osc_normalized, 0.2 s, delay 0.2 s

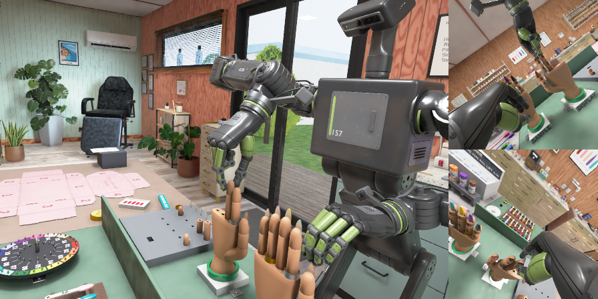R 532 29 1037, -1 0 -100, 100 -2 -1, 4, tips 15 34 123, 16 62 125, 7 44 64, -10 43 57, -22 41 52. L 451 177 940, 63 -19 -75, -72 21 -66, 8, tips 15 -36 124, 21 -58 125, 4 -58 125, -12 -58 122, -28 -60 109. Camera 858 461 1218, -57 -80 -21, -82 57 6

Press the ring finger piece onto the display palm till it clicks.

[-0.004, -0.001, 0.042, 0.000, 0.000, 0.000, 0.63, -0.002, 0.009, 0.006, -0.006, 0.008, 0.000, 0.005, 0.007, 0.000, 0.000, 0.000, 0.000, -0.006, 0.006, 0.000, 0.000, 0.000, 0.000, 0.000, 0.000, 0.000, 0.84, 0.000, 0.000, 0.000, 0.000, 0.000, 0.000, 0.000, 0.000, 0.000, 0.000, 0.000, 0.000, 0.000, 0.000, 0.000]
